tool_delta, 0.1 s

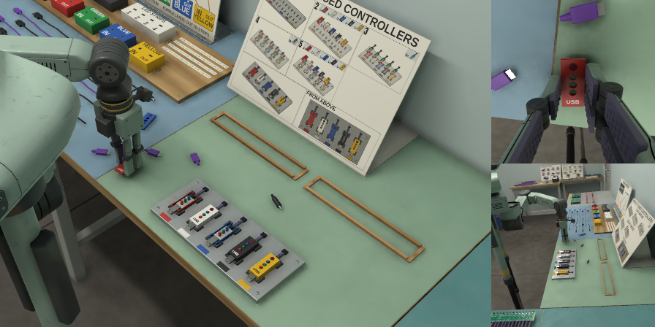R -247 977 1029, 1 100 1, 79 0 -62, 23. Base. Camera 1006, 0 69 72, 100 0 0

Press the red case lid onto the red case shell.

R499508475500500500490 B500500500
